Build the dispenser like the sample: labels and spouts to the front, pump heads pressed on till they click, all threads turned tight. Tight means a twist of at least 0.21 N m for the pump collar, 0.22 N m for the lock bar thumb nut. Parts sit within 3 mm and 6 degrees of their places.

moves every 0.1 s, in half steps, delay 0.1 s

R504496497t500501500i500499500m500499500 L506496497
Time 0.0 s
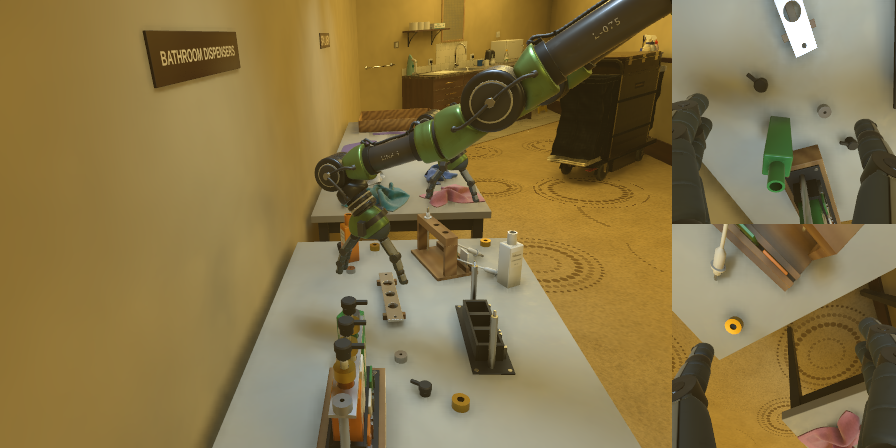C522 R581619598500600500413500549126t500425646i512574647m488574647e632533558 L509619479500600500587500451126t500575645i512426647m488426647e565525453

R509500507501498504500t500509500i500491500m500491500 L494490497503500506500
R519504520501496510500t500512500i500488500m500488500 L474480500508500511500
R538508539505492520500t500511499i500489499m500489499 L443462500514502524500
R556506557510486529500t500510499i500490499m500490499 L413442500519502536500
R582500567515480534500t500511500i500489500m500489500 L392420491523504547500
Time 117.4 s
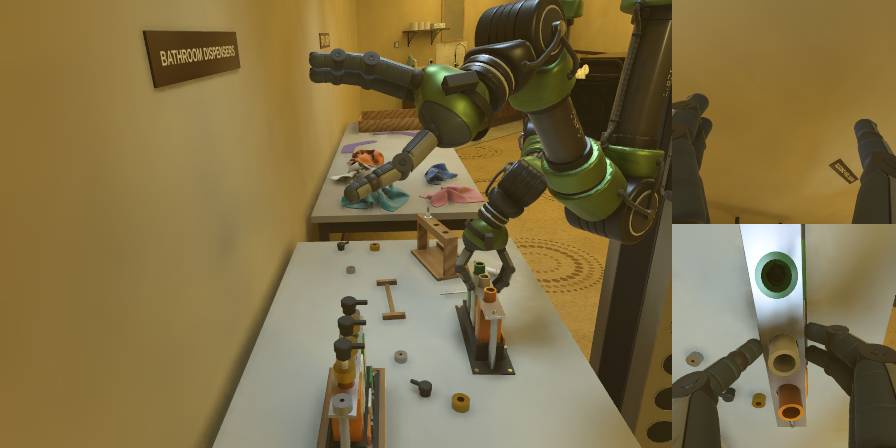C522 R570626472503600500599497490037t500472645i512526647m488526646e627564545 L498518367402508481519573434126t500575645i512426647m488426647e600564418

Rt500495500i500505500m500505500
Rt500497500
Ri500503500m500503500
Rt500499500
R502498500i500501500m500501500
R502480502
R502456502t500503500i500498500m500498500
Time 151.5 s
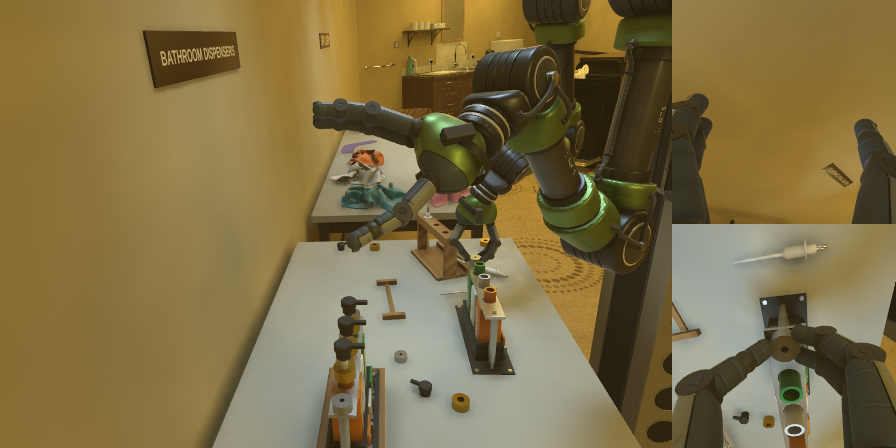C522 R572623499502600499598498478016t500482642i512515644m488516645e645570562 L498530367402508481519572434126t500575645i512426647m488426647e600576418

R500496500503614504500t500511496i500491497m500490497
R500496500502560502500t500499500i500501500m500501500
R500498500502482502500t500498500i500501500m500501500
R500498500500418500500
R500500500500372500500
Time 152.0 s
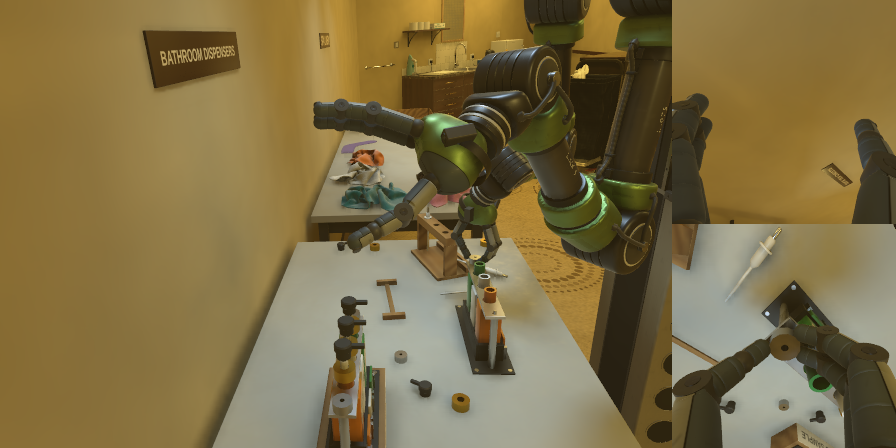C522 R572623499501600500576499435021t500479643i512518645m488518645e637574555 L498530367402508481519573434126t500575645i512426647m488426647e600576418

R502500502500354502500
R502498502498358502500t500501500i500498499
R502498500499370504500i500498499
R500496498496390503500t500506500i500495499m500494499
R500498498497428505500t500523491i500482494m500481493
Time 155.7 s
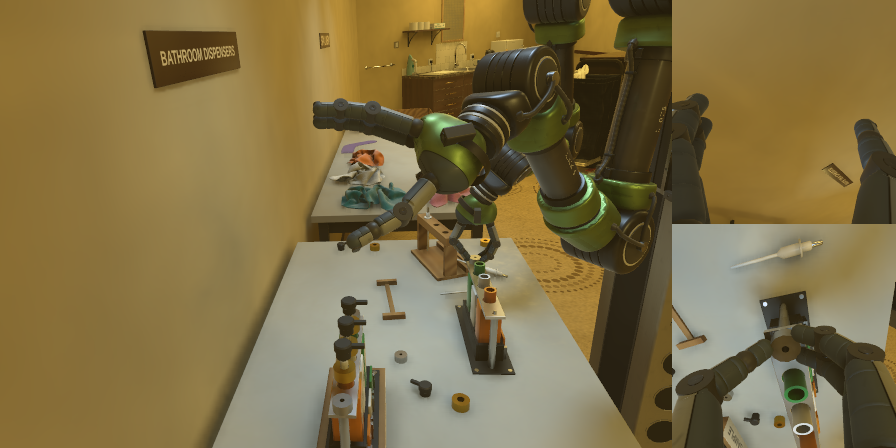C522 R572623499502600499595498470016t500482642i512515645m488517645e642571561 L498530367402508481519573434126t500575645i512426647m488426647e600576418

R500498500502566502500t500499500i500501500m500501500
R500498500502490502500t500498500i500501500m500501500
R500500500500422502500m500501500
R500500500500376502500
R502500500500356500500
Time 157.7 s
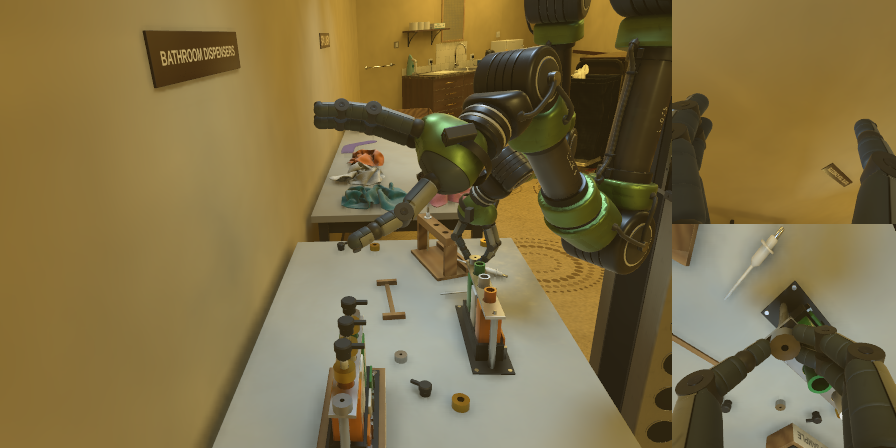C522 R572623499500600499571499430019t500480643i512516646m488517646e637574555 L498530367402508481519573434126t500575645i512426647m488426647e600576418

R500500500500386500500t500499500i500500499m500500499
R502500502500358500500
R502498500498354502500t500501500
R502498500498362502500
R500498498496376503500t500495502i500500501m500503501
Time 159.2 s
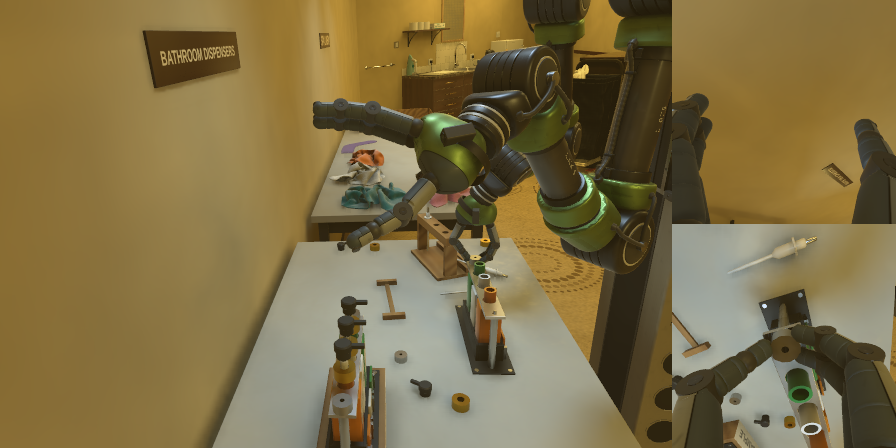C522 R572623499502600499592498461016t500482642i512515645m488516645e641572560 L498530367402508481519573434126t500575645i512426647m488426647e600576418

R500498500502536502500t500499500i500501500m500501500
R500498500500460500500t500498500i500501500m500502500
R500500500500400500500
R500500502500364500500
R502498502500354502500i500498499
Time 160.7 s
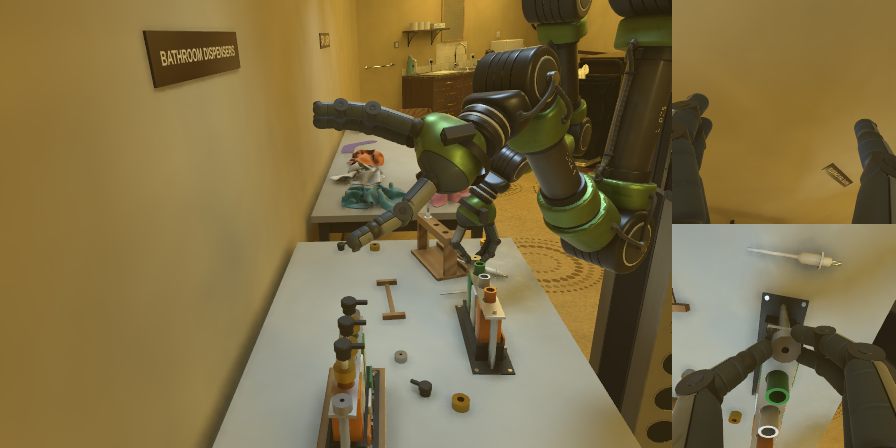C522 R572623499502600500600498509016t500482642i512514645m488516645e648569563 L498530367402508481519572434126t500575645i512426647m488426647e600576418

R500496500503652504500t500525488i500479491m500478491
R500496500503614504500t500510496i500492497m500491497
R500496500503562504500t500499500i500501500m500501500
R500498500502484502500t500498500i500501500m500501500
R498498500500418502500
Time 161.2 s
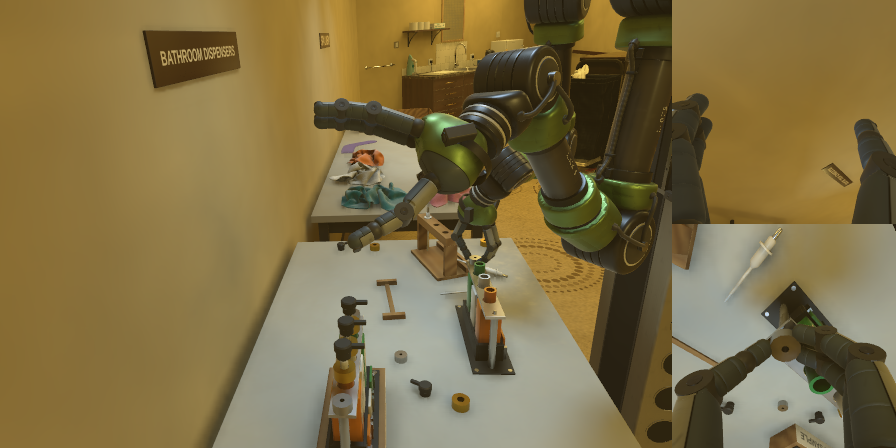C522 R572623499501600499571499429019t500481643i512516645m488517646e637574555 L498530367402508481519573434126t500575645i512426647m488426647e600576418

R500500500500374500500
R502498500500356502500i500498499
R502498502498358502500
R500498500498368502500i500497499
R500498500496390503500t500506499i500494498m500494498
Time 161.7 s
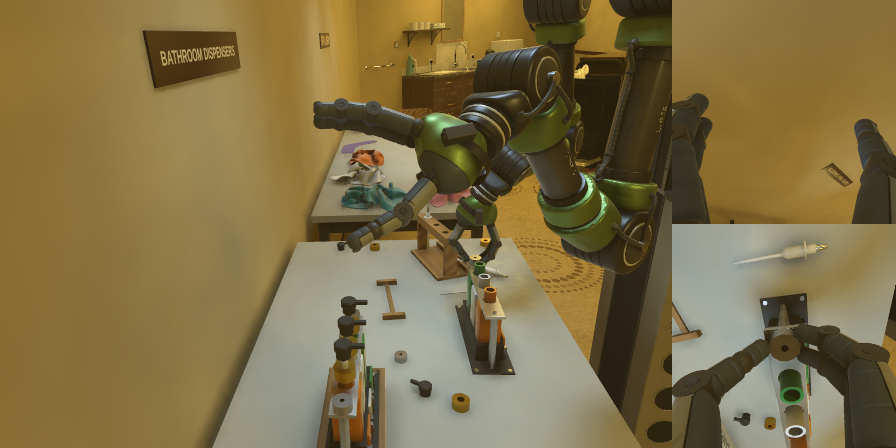C522 R572623499502600501600498498022t500479643i512518645m488518646e646570563 L498530367402508481519573434126t500575645i512426647m488426647e600576418

R500498498497428505500t500523491i500482493m500481493
R500498500499476504500t500535479i500470485m500470485
R500498500498532502500t500536478i500469484m500469484
R500498500500576500500
R502498500500612500500t500533480i500471485m500470485
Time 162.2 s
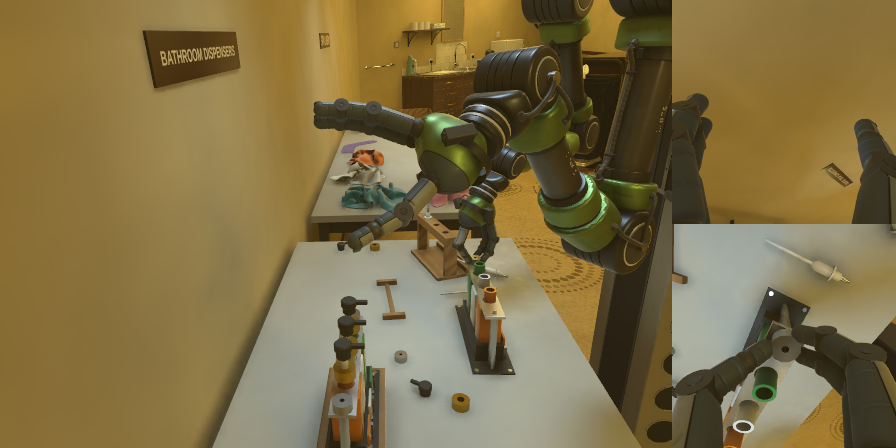C522 R572623499500600500592500540016t500482642i512515645m488516645e653568562 L498530367402508481519573434126t500575645i512426647m488426647e600576418

R500498500500634502500t500532481i500472486m500471486
R500498500500650502500t500532482i500473487m500472487
R500498500500656502500t500530484i500474488m500474488
R500496500503628504500t500515494i500487495m500486495
Rt500499500i500499500m500499500
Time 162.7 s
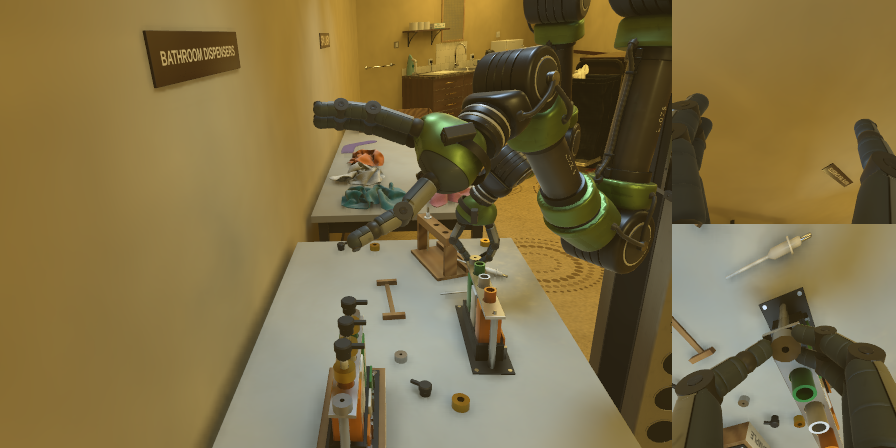C522 R572623499502600499589498454016t500482642i512515645m488516645e640572559 L498530367402508481519573434126t500575645i512426647m488426647e600576418

R500498500502506502500t500498500i500501500m500501500
R500498500500434500500
R500500502500384500500
R500500502500358502500
R502500502500356502500i500497499
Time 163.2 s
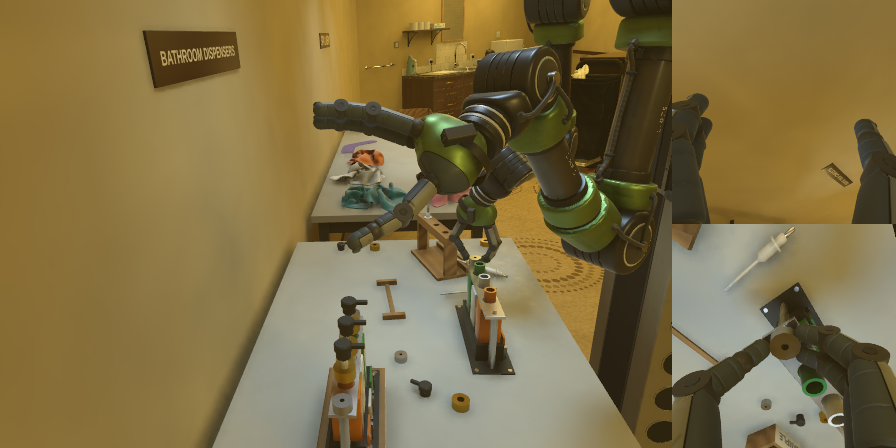C522 R572623498501600499588498452022t500479643i512519646m488518646e640572558 L498530367402508481519573434126t500575645i512426647m488426647e600576418

R502498502499366504500t500501500
R500498500499380504500i500497498m500500499
R500498500497416505500t500502499
R498496498498452502500i500498499
hold
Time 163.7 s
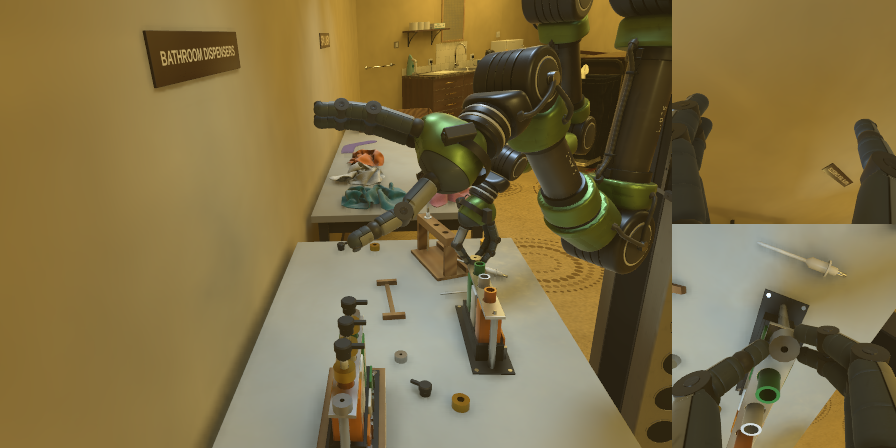C522 R572623499501600501592499539022t500479643i512517645m488518645e652568562 L498530367402508481519573434126t500575645i512426647m488426647e600576418

R500498500t500502499
Ri500497499m500498499
Rt500502500m500497500
R502498500498502500500t500505500i500494499m500494499
Rt500517495i500485495m500485495
R502498502500518500500t500526488i500478491m500477491
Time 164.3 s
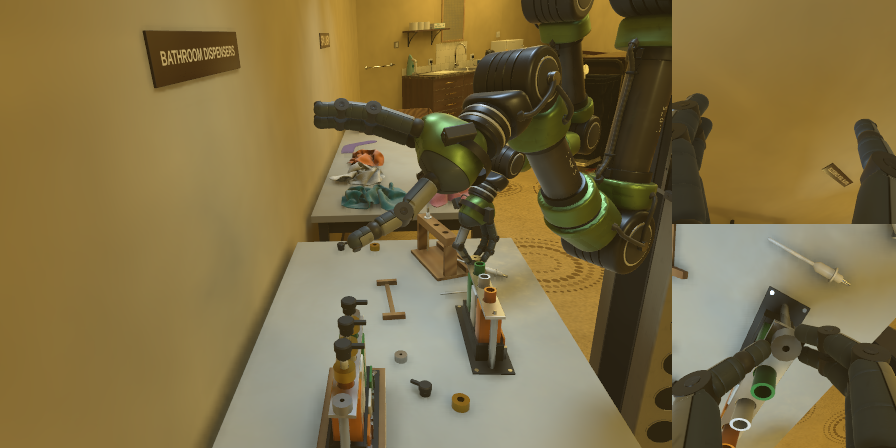C522 R572623498500600500588500547021t500480642i512518645m488519645e654567562 L498530367402508481519573434126t500575645i512426647m488426647e600576418

R502500502500552500500t500525487i500478490m500478490
R502500502500586500500t500527486i500477490m500476490
R502498500500616500500t500529484i500476489m500474488
R502498500500634502500t500532482i500474488m500472487
R502498500500646502500t500533481i500473487m500471486
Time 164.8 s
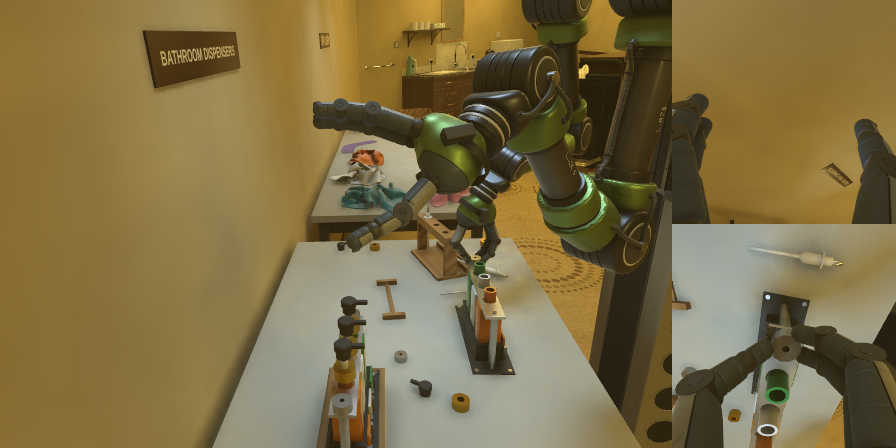C522 R572623499501600499599499510017t500482642i512515645m488517645e648569563 L498530367402508481519573434126t500575645i512426647m488426647e600576418

R502498500502644502500t500527486i500478490m500477490
R502498500502608502500t500511496i500491497m500491497
R500498498502556502500t500499500i500501500m500501500
R500498498500484502500t500498500i500501500m500501500
R500500498500422500500
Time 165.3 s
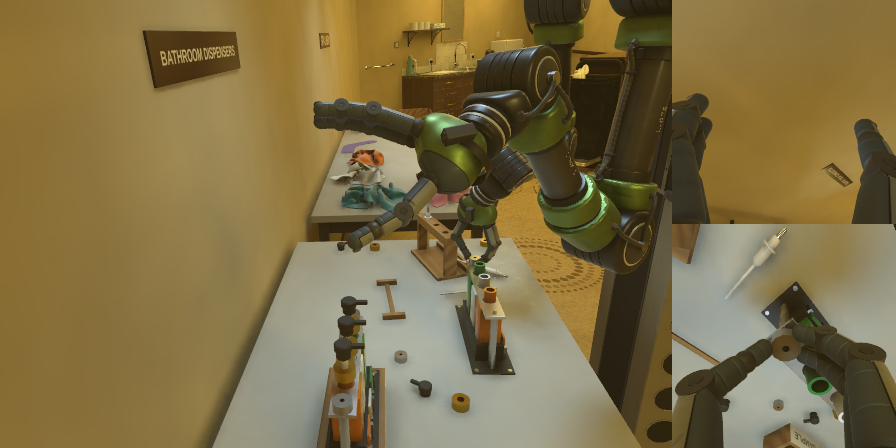C522 R572623499500600499574499433019t500481643i512516645m488518646e637573556 L498530367402508481519573434126t500575645i512426647m488426647e600576418

R500500500500378500500
R502500500500360502500i500499499
R502498500498362502500i500498499
R502498500498370502500
R500498500499394504500t500509498i500492498m500491497
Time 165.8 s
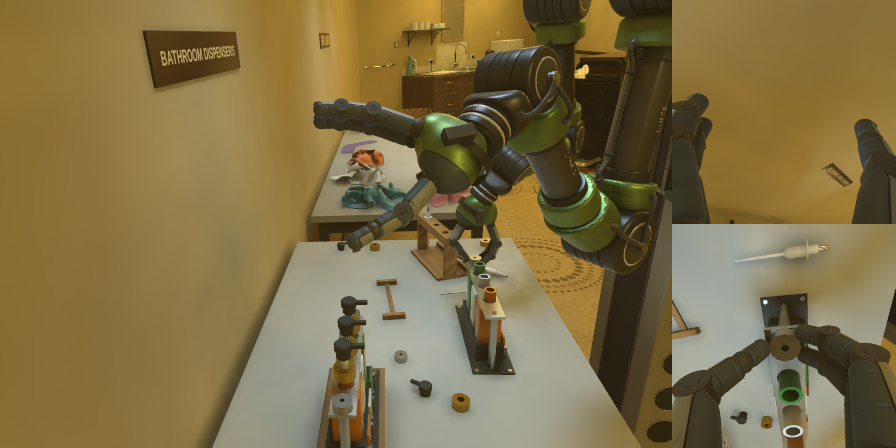C522 R572623498502600500600498501022t500479643i512518645m488519646e646570563 L498530367402508481519573434126t500575645i512426647m488426647e600576418

R500498500499434504500t500525489i500479492m500478491
R500498500498486502500t500531483i500474488m500474488
R502498500498542500500t500525488i500480491m500479491
R502498500498584500500t500525488i500480492m500478491
R502498500500616500500t500528485i500477490m500476489
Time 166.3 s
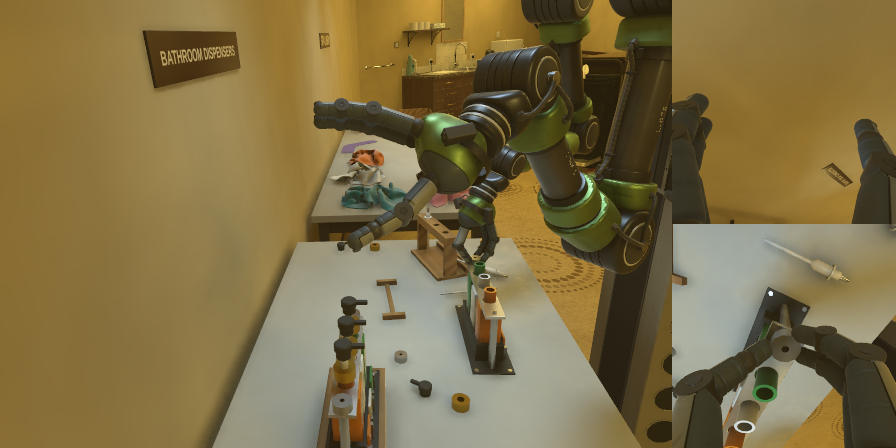C522 R572623499501600500592499538017t500482642i512515645m488516645e652568562 L498530367402508481519573434126t500575645i512426647m488426647e600576418

R500498500500634502500t500531482i500475488m500473487
R500498500502646502500t500534480i500473486m500471485
R500496500503644504500t500527486i500478490m500477490
R500496500503610504500t500511496i500491497m500491497
R500496500503558504500t500499500i500501500m500501500
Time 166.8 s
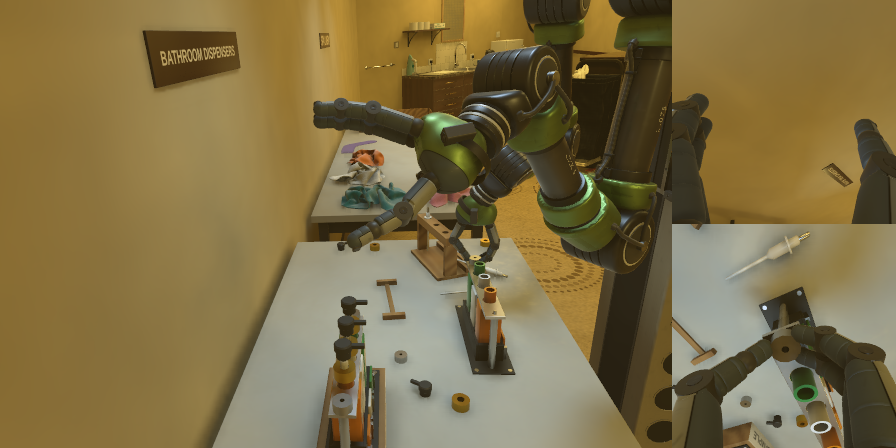C522 R572623499501600499588498452016t500482642i512515645m488516645e640572559 L498530367402508481519573434126t500575645i512426647m488426647e600576418

R500498500500484502500t500498500i500501500m500501500
R500498500500422502500
R500498500500380500500
R502498500500362502500
R502498500500362502500i500498499
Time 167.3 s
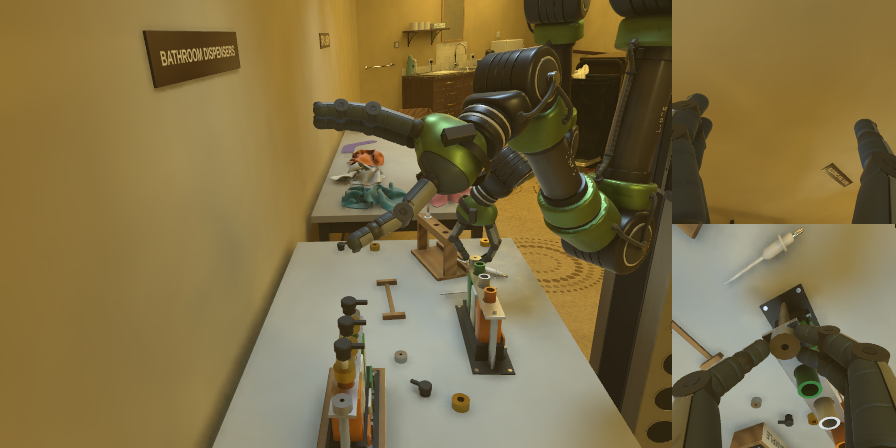C522 R572623498501600499592499461022t500479642i512518646m488518645e641572560 L498530367402508481519573434126t500575645i512426647m488426647e600576418

R502498502498370502500t500501500
R500498500499394504500t500509499i500491498m500491498
R498498500497434505500t500525489i500479491m500479491
R500498500499486504500t500533482i500473487m500473487
R500498500500542500500t500530484m500475488
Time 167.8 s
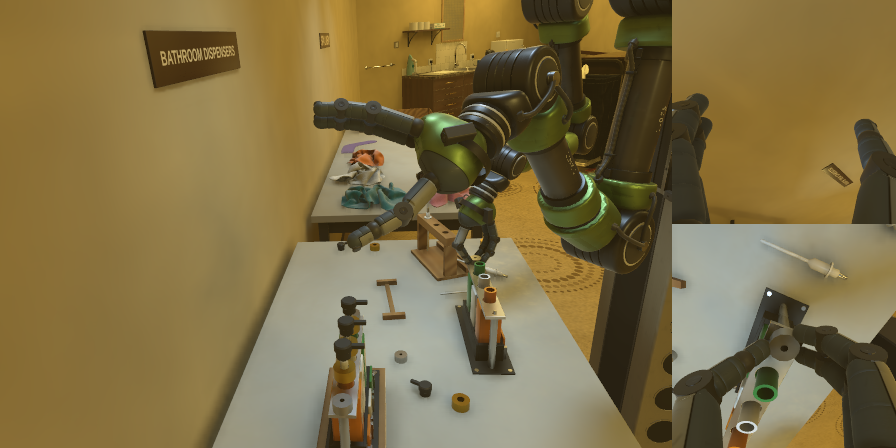C522 R572623499501600500591499542018t500481643i512516645m488516645e653568562 L498530367402508481519573434126t500575645i512426647m488426647e600576418

R500498500500584500500i500474488m500474488
R500498500500616500500t500532482i500473487m500472486
R500498500500634502500
R500498500500646502500
R500498500501644504500t500526487i500479490m500478490
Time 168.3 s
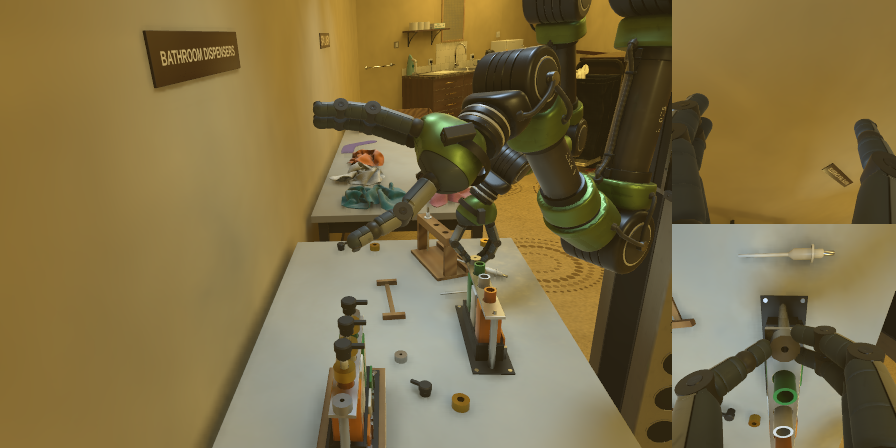C522 R572623499502600499600498491016t500482642i512514645m488516645e645570562 L498530367402508481519572434126t500575645i512426647m488426647e600576418

R500498500503610504500t500510496i500491497m500491497
R500498500503558504500t500499500i500501500m500501500
R500498500502484502500t500498500i500501500m500502500
R498498500500422502500m500501500
R500498502500380500500
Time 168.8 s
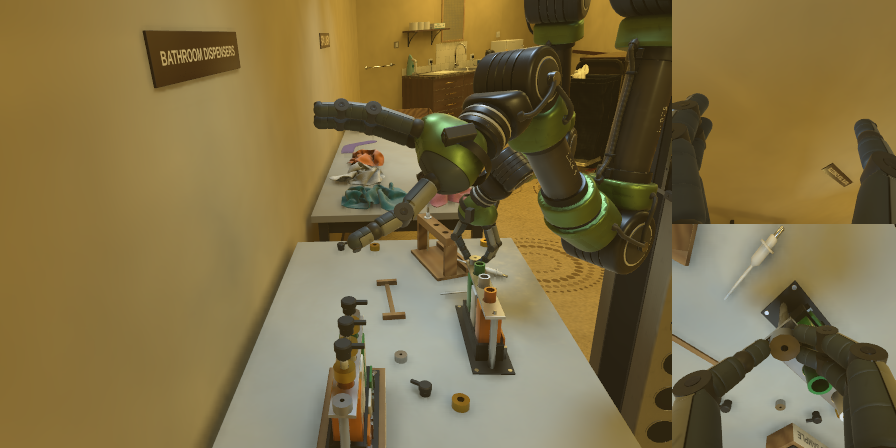C522 R572623498500600499576499435021t500479643i512517645m488518645e638573556 L498530367402508481519573434126t500575645i512426647m488426647e600576418

R500500502500362502500
R502498502500362502500i500497499
R502498500498370502500
R500498500499394504500t500509498i500492497m500491497
R498498498497434505500t500525489i500479491m500478491
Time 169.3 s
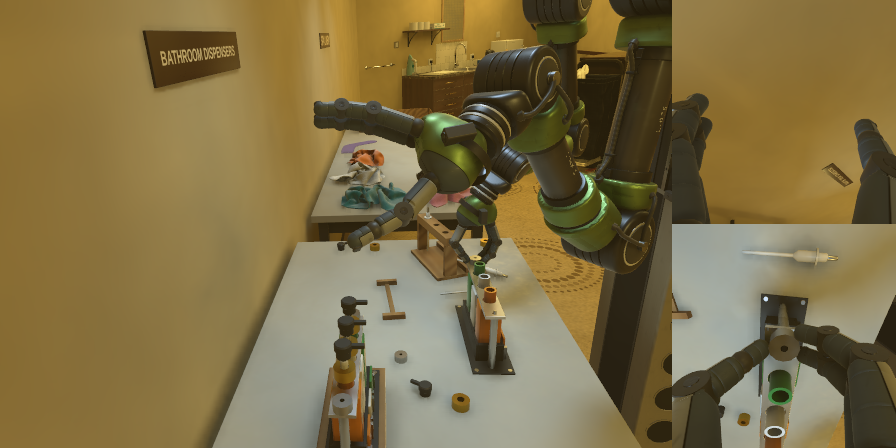C522 R572623499502600500598498519022t500478643i512517645m488518645e649569563 L498530367402508481519573434126t500575645i512426647m488426647e600576418

R500498500499486504500t500537478i500468484m500469484
R500498500500542500500i500469484
R500498500500584500500i500469484m500469484
R500498500500616500500t500534480i500471485m500470485
R500498502500634502500t500533481i500471486m500471486
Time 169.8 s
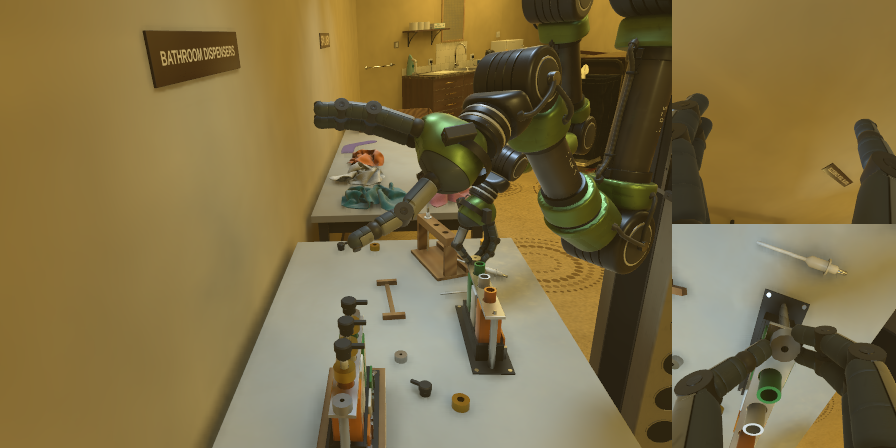C522 R572623499501600500597499526016t500482642i512515644m488515645e650568563 L498530367402508481519573434126t500575645i512426647m488426647e600576418

R500498502500646502500i500472486m500472486
R500498502501644504500t500526487i500477490m500477490
R500498500503608504500t500511496i500491497m500491497
R500498500502556502500t500499500i500501500m500501500
R500498500502484502500t500498500i500501500m500501500
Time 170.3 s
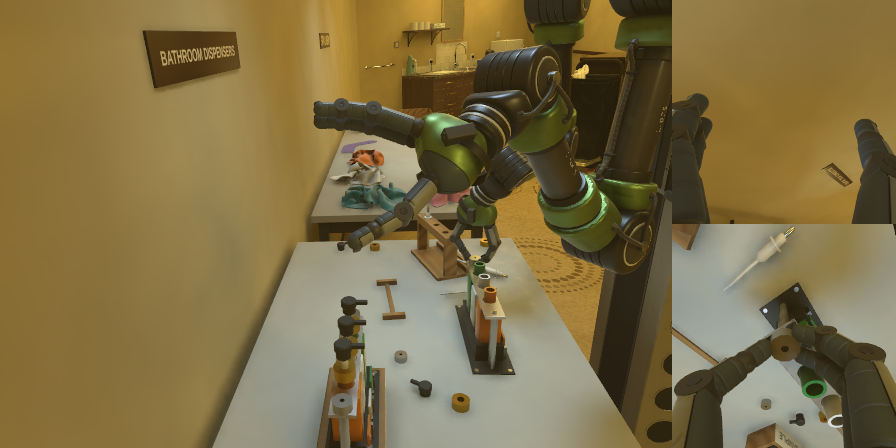C522 R572623499500600499579499438017t500481642i512516645m488516645e638573557 L498530367402508481519573434126t500575645i512426647m488426647e600576418

R500498500500422500500
R500500502500378500500i500499499
R502500502500360502500
R502498502501362504500t500501500
R502498502499370504500i500498499
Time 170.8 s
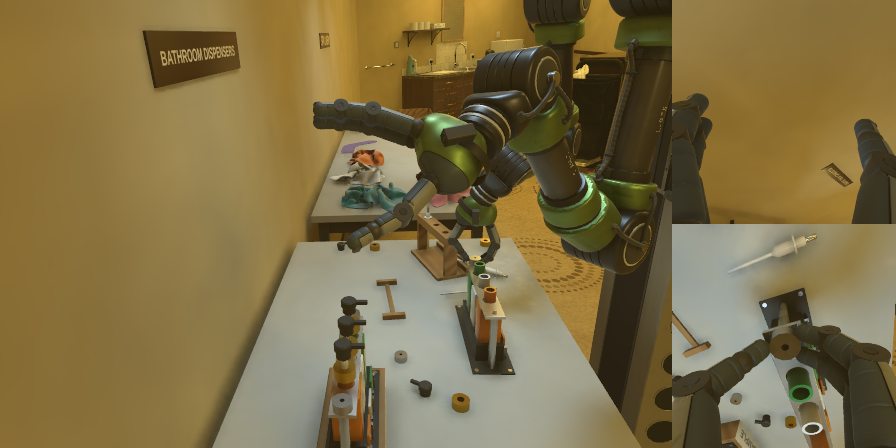C522 R572623498502600500598498481022t500479642i512518645m488518646e644571561 L498530367402508481519573434126t500575645i512426647m488426647e600576418

R500498500498394502500t500509498i500492498m500491497
R498498500496434503500t500525489i500480492m500478491
R500498500498486502500t500537477i500470484m500469483
R500498500498542502500t500535478i500471485
R500498500500584500500t500535479i500470485m500469484
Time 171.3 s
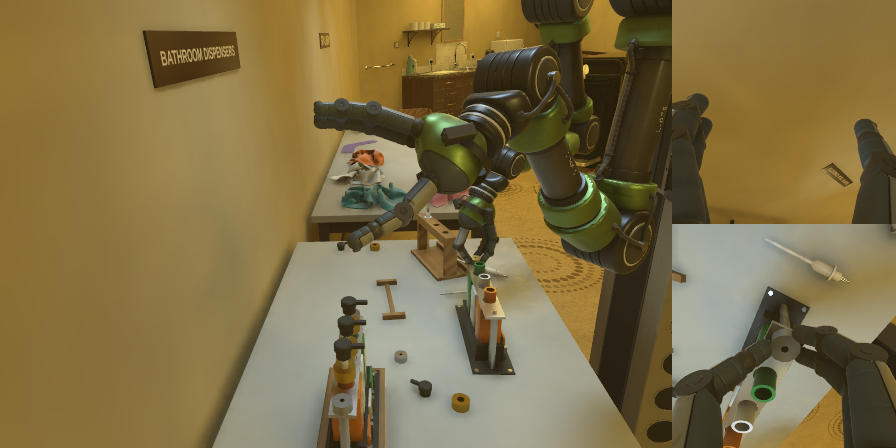C522 R572623499501600500590499544017t500482642i512515644m488516645e653567562 L498530367402508481519573434126t500575645i512426647m488426647e600576418

R500496500500616500500t500534480i500471486
R500496500500634502500i500472486m500470485
R500498500501644504500t500533481
R500498500501644504500t500527486i500478490m500476489
R500496500503608504500t500511496i500491497m500490497
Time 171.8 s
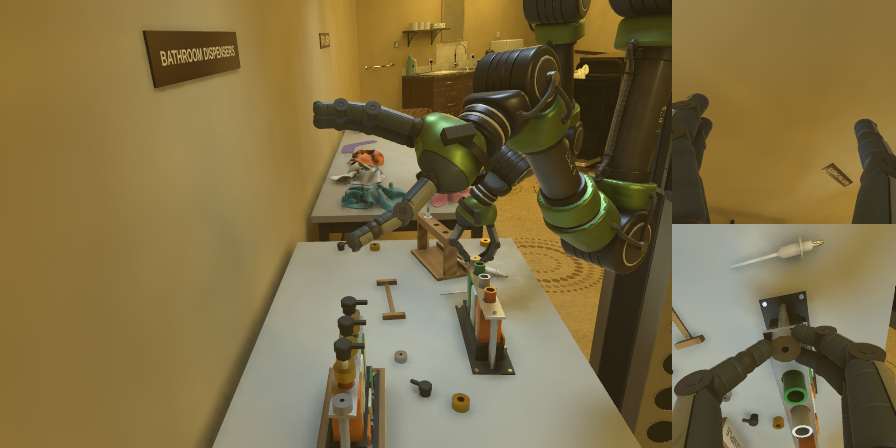C522 R572624499502600499596498471016t500482642i512515645m488516645e642571561 L498530367402508481519573434126t500575645i512426647m488426647e600576418

R500496500502558502500t500499500i500501500m500501500
R500498500502484502500t500498500i500501500m500501500
R500498500500420500500
R500500502500378500500
R502500502500360502500
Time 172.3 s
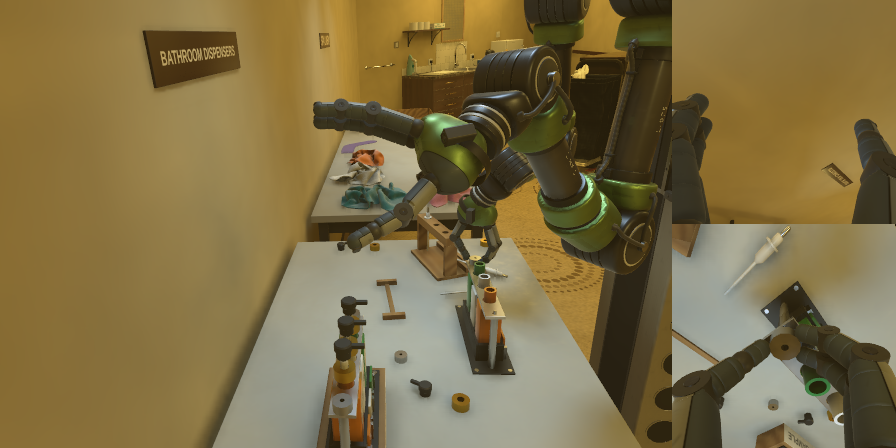C522 R572623498500600499583499445022t500479642i512518645m488518646e639573558 L498530367402508481519573434126t500575645i512426647m488426647e600576418

R502498502500362502500i500497499
R502498502498370502500t500501500
R500498500498394502500m500499499
R498498498497432505500
Rt500502499
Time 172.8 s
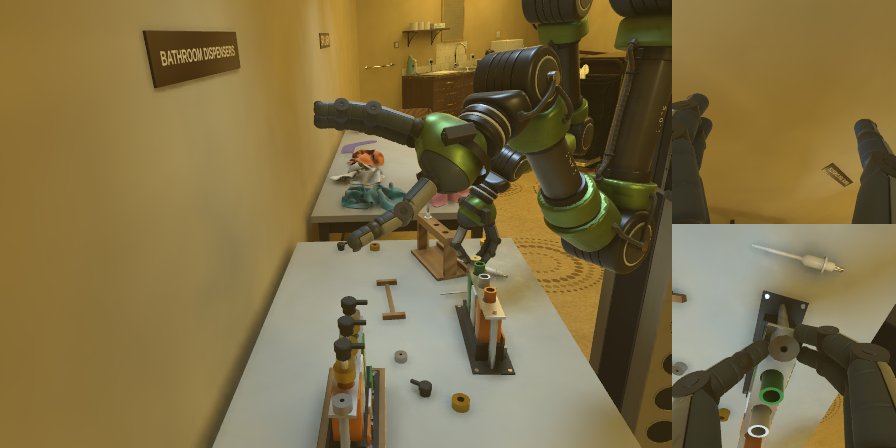C522 R572623499502600501594498534022t500479643i512517645m488518645e651568563 L498530367402508481519573434126t500575645i512426647m488426647e600576418

Rt500502499
Rt500502499
Ri500497499
Rt500500502i500498500m500498500
Rt500516495i500485495m500485495
R502498502500506500500t500531484i500473488m500473488
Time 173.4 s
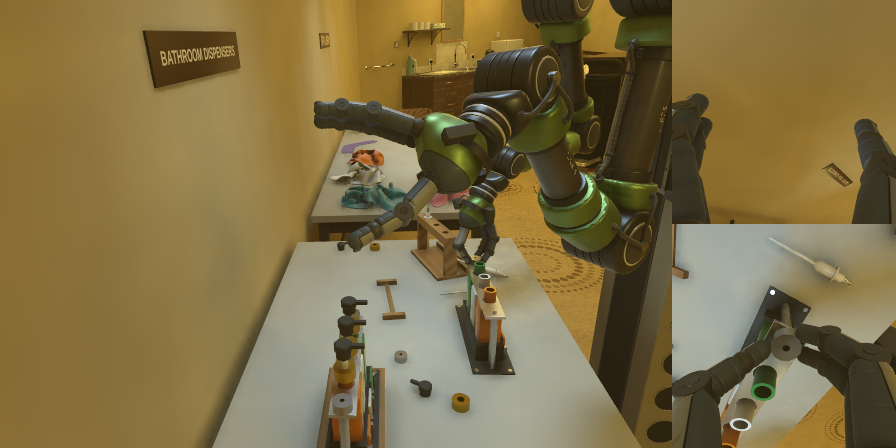C522 R572623498500600499589500546022t500480642i512519645m488519645e654567562 L498530367402508481519573434126t500575645i512426647m488426647e600576418

R502498502500534498500t500535477i500468483m500468483
R502498502500570498500t500535478i500469484m500468483
R502498502500604500500t500533480i500471486m500470485
R502498502502630500500t500532481i500472486
R502498502502646502500t500531482i500473487m500471486
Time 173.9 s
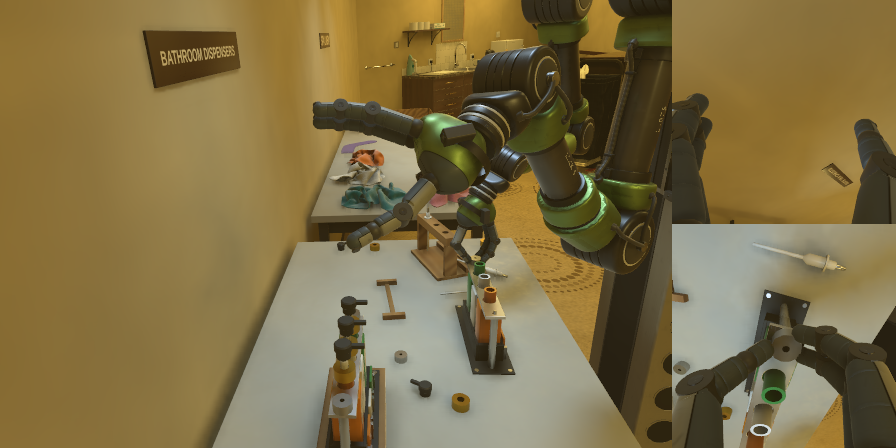C522 R572623499501600500598499518016t500483642i512515645m488516645e650568563 L498530367402508481519573434126t500575645i512426647m488426647e600576418

R502498502502654502500
R502498500503638504500t500520491i500483493m500482493
R502496500502594502500t500503499i500497499m500497499
R502498500502530502500t500499500i500501500m500501500
R500498500500454502500t500499500m500501500
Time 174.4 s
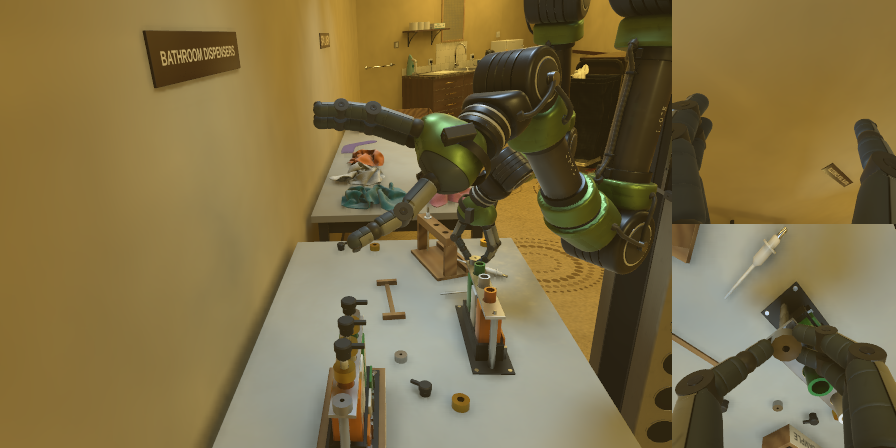C522 R572623499501600499573499431018t500482642i512516645m488517646e637574555 L498530367402508481519573434126t500575645i512426647m488426647e600576418

R500500500500396500500
R502500500500362500500
R502498502500354502500
R502498500498362502500t500501499i500498499
R502498500496374503500t500499501i500501501m500502501
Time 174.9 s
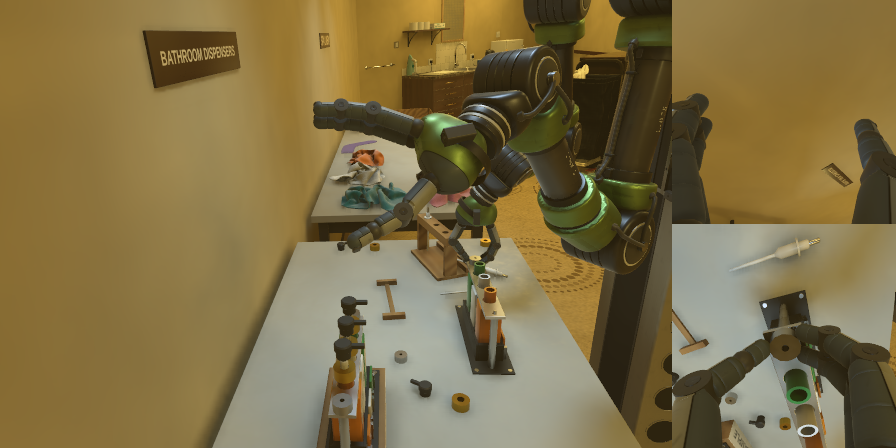C522 R572623499502600500599498486022t500479643i512518646m488519646e644570562 L498530367402508481519573434126t500575645i512426647m488426647e600576418

R500498498496404503500t500513496i500489496m500488496
Rt500528487i500476490m500475489
R500498500498500502500t500538476i500469483m500467482
R502498500500552502500t500535478i500471485m500469483
R502498500500592502500t500533481i500473487m500469485
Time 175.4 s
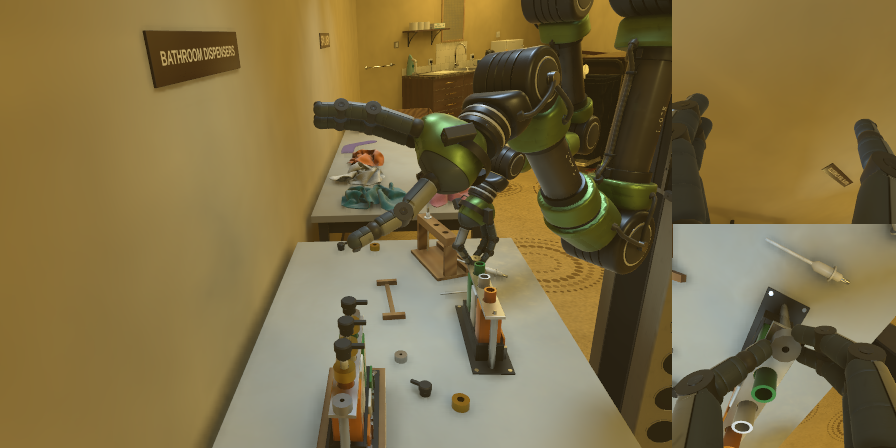C522 R572623499501600500590499543016t500482642i512515645m488517645e653568562 L498530367402508481519573434126t500575645i512426647m488426647e600576418

R502496500500622502500t500532482i500474487m500470486
R502496500498642502500t500531482m500471486
R502496500500654502500t500531483i500475488m500472486
R502496500501650504500t500523489i500481492m500479491
R500496500503610504500t500508497i500493498m500492498
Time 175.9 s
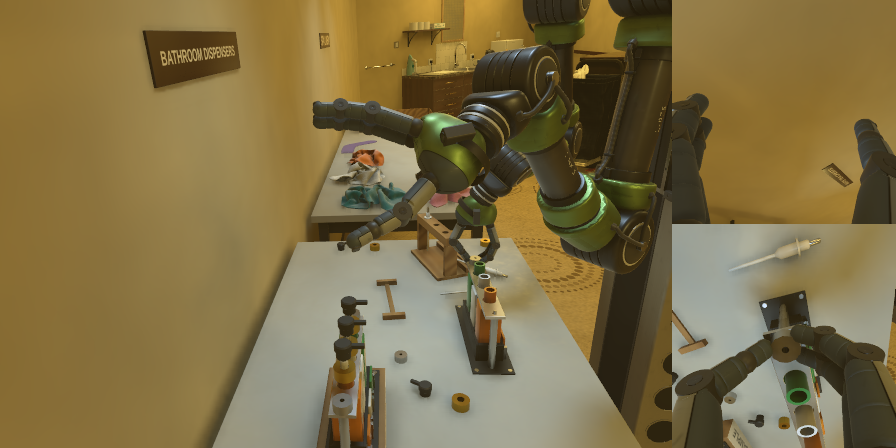C522 R572624499502600499594498466016t500482642i512514645m488517645e642571560 L498530367402508481519572434126t500575645i512426647m488426647e600576418

R500496500503554504500t500499500i500501500m500501500
R500498500502476502500t500498500i500502500m500502500
R498498500500412502500
R500498500500370500500
R500498500500354502500i500499499
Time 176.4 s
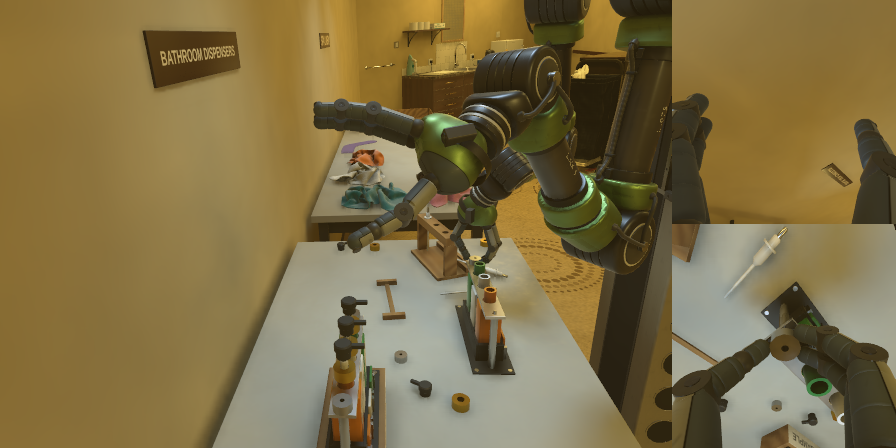C522 R572623499501600500582499442022t500479643i512518646m488519646e639573557 L498530367402508481519573434126t500575645i512426647m488426647e600576418

R502498500500360502500i500498499
R500498500499372504500
R500498498496394503500t500499502i500500501m500498500
R500498498497432505500t500516495i500486496m500484495
R500498500498480502500t500532483i500474488m500472487
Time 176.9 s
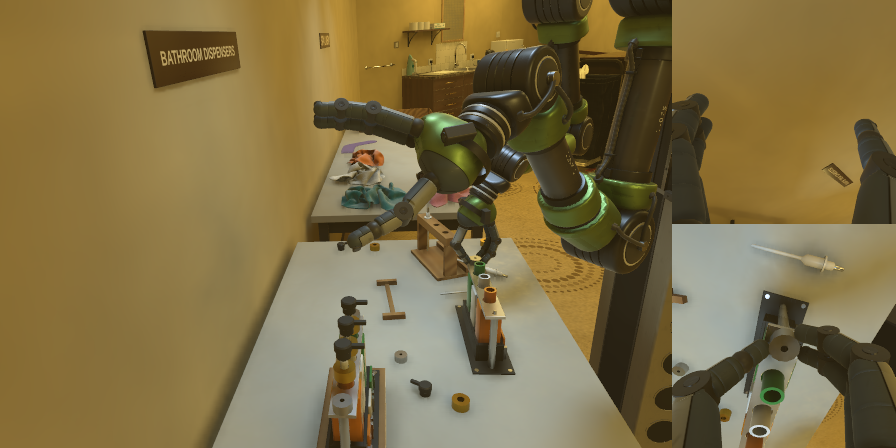C522 R572623499501600500595498533023t500478643i512518645m488519646e651568563 L498530367402508481519573434126t500575645i512426647m488426647e600576418

R500498502500538502500t500532482i500474487m500473487
R500498502500580500500t500530484i500474488
R500498502500614500500t500528486i500475489m500475489
R501498504500636502500t500530484i500474488m500474488
R501498504500648502500t500529484i500475488m500475488
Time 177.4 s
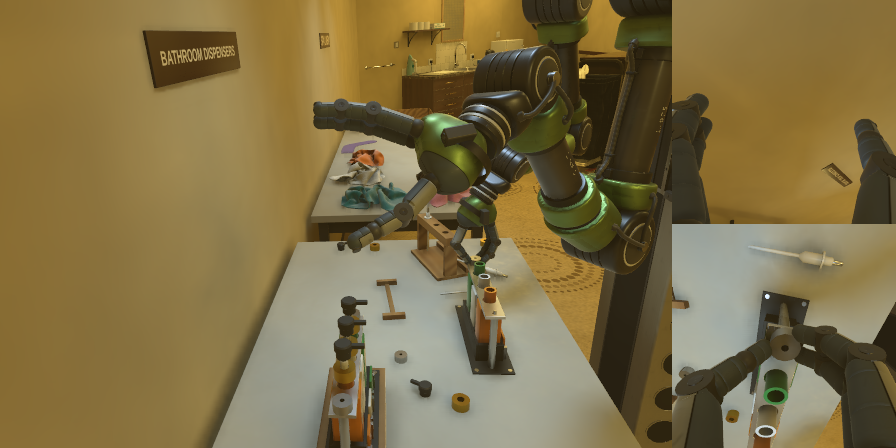C522 R572624498502600500599498511017t500482643i512515645m488515645e648569563 L498530367402508481519573434126t500575645i512426647m488426647e600576418

R500498502502652502500t500526487i500478490m500478490
R500498502502620502500t500512495i500489496m500489496
R500496502502572502500t500499500i500500501m500500501
R500498502500496502500t500498500i500501500m500501500
R500498502500428500500t500498500i500501499m500501499
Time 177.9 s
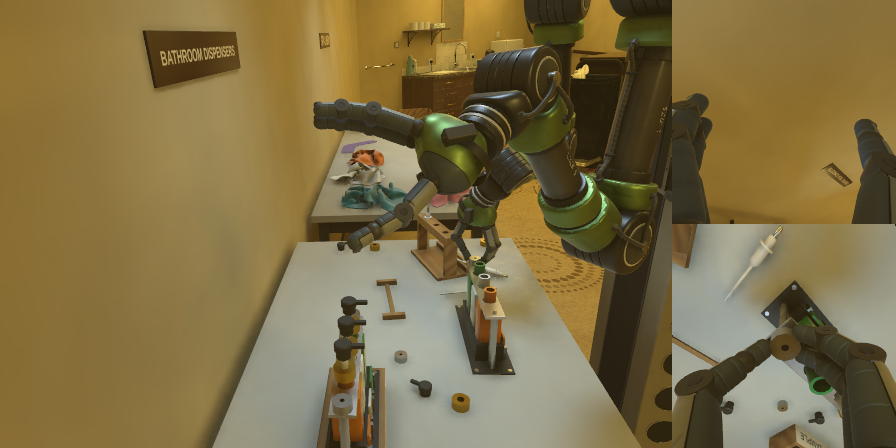C522 R572623499500600499570499429019t500481643i512517646m488517646e637574555 L498530367402508481519573434126t500575645i512426647m488426647e600576418

R502500502500378500500i500500499m500500499
R502500502500354500500
R502500500498354502500t500501500
R500498500498364502500t500502500
R500496498497382505500t500495503i500500501m500502501
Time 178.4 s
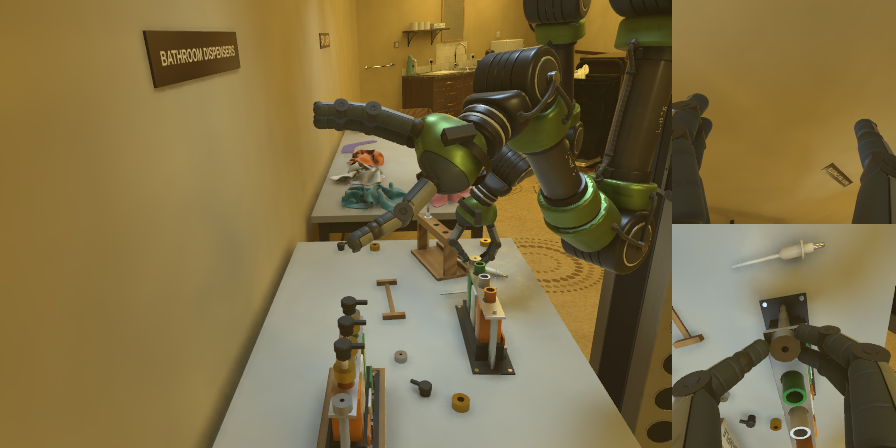C522 R572624499502600501600498493023t500479643i512518645m488519646e645570562 L498530367402508481519573434126t500575645i512426647m488426647e600576418

R500496498497418505500t500511497i500490497m500489497
R500498498497464505500t500529486i500477490m500475490
R500498498498522502500t500539475i500468483m500466482
R500498500498570500500t500534480i500472486m500470485
R500498500500606500500t500529484i500475488m500473487
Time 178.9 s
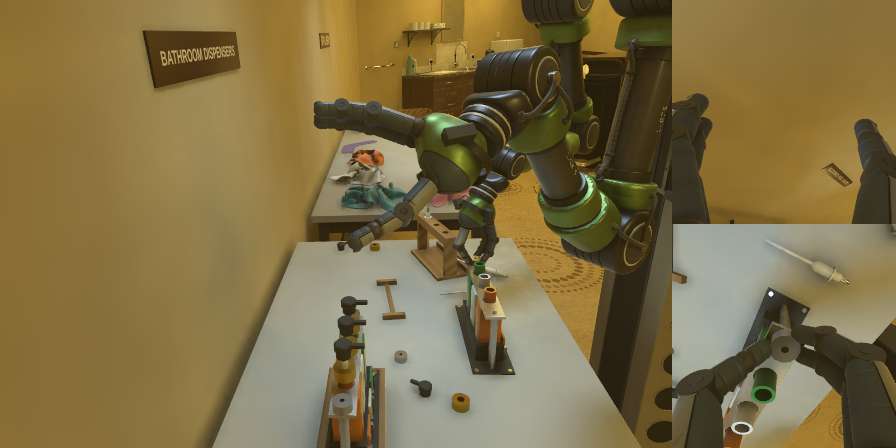C522 R572624499500600500591499541016t500482643i512515645m488516645e653568562 L498530367402508481519573434126t500575645i512426647m488426647e600576418

R500496500500630502500t500524488i500479491m500477490
R500496500500646502500t500526487i500478490m500476489
R500496500501654504500t500522490i500481492m500479491
R500496500501634504500t500513495i500489496m500488496
R500496500503588504500t500501500i500499500m500499500
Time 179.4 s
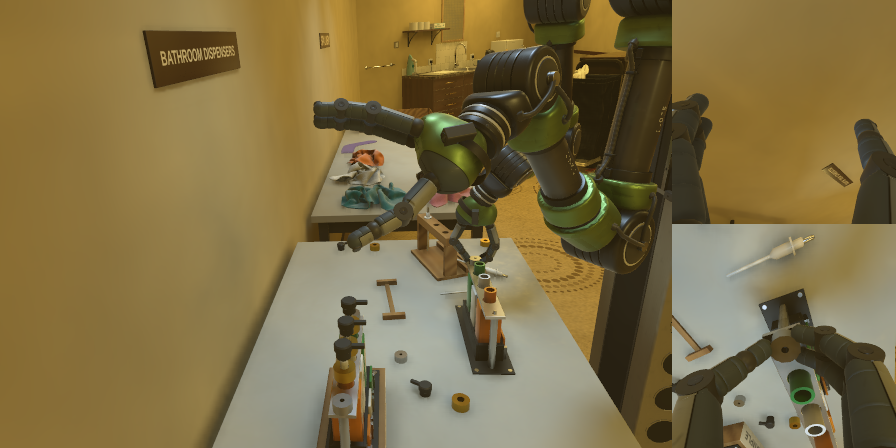C522 R572624499501600499590498457017t500482643i512515645m488516646e641572559 L498530367402508481519573434126t500575645i512426647m488426647e600576418

R498498500502522502500t500499500i500501500m500501500
R498498500502448500500t500498500i500501500m500502500
R500500500500392500500
R502500502500360500500i500499499
R502498502498354502500
